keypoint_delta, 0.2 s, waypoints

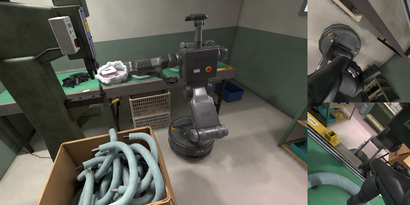R 363 664 1729, -3 99 10, 31 10 -95, 93, tips 15 -7 124, 20 99 126, 4 103 125, -13 104 122, -27 97 106. L 182 696 1381, 100 1 -4, 1 -100 -3, 22, tips 16 -28 124, 22 -64 126, 4 -65 125, -12 -57 122, -28 -59 109. Base. Camera 1494, -4 57 82, 100 7 0

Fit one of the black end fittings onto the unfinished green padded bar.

R497528503506502481493498521t500513500i500493499m500488500r500489500l500495502 L500500500500515501500485500t504473490i498520492m500508497r500500500l500500500 B500500500
